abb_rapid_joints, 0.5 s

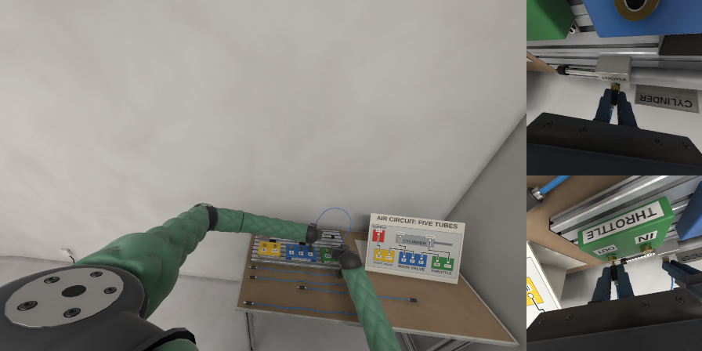R joints 17 10 -33 92 -2 -53 25, 836 -9 86, 75 19 -64, -24 97 0, 12. L joints 53 34 -85 86 7 -54 84, 901 149 78, 75 3 -66, -5 100 -2, 12. Torso joints 928. Base. Camera 142 48 907, 73 43 -53, 50 -86 0
T_ROB_R: MoveAbsJ [16.5,9.9,-33.3,92.0,-1.9,-52.9,24.6], vmax, fine, tool0;
T_ROB_R: g_MoveTo 12.5;
T_ROB_L: MoveAbsJ [52.7,33.8,-85.5,85.9,7.0,-54.1,84.3], vmax, fine, tool0;
T_ROB_L: g_MoveTo 12.5;
Set_torso [927.8];
Set_base [0.0,0.0,0.0];

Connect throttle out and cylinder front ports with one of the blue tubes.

T_ROB_R: MoveAbsJ [16.3,9.7,-33.3,90.6,-2.1,-51.5,24.7], vmax, fine, tool0;
T_ROB_R: g_MoveTo 0.0;
T_ROB_L: MoveAbsJ [52.6,33.5,-85.4,85.4,7.1,-53.8,84.3], vmax, fine, tool0;
T_ROB_L: g_MoveTo 0.0;
